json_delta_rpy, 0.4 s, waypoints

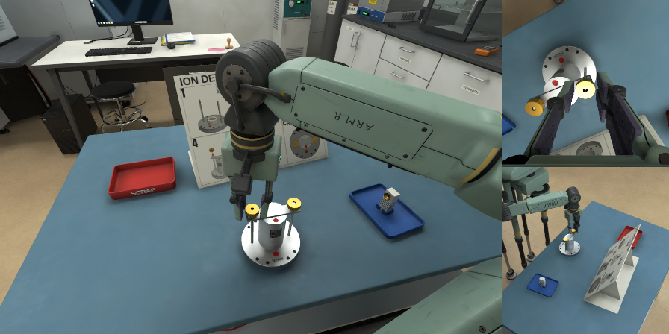R 539 -61 138, 0 0 -100, 34 94 0, 31. Base. Head -9 40. Camera 240 -13 489, 76 -11 -64, -15 -99 0

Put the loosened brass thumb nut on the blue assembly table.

{"arm": {"position": {"x": -0.6, "y": -0.1, "z": 0.6}, "rotation": {"roll": -0.1, "pitch": 0.0, "yaw": -50.7}}, "base": {"forward": -0.1, "left": -0.1, "turn_left": 0.0}, "head": {"pan": 0.1, "tilt": 0.0}}
